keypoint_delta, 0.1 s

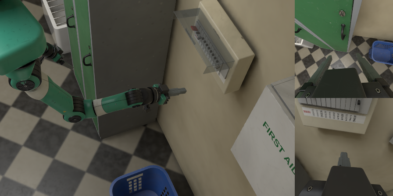R 241 1427 943, 85 35 40, 43 -3 -90, 0. L -314 1718 1292, 38 88 29, 62 0 -79, 80. Base. Camera 2702, 5 84 53, 100 -6 0

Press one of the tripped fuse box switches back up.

R485445494513447505512448504 B500500500
